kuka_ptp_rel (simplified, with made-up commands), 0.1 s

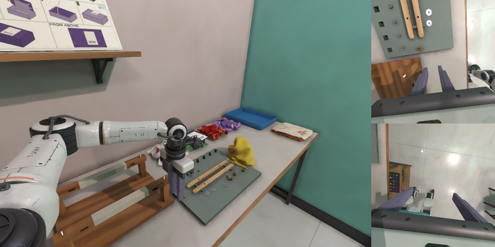R joints 135 32 -106 94 -53 97 -121, 416 -145 416, 0 0 -100, 0 -100 0, 128. L joints 76 77 -83 99 -94 84 21, 418 446 126, -1 0 -100, -1 -100 0, 32. Torso joints 394. Base. Head 49 24. Camera 131 69 617, 60 69 -41, 75 -66 0

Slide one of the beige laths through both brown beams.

R: PTP_REL {A1 0.07, A2 -0.10, A3 0.05, A4 -0.22, A5 0.08, A6 0.16, A7 -0.06}
L: PTP_REL {A1 0.56, A2 -3.70, A3 -0.87, A4 -5.90, A5 0.26, A6 -0.47, A7 -2.19}
SET_torso({t1 -1.3})
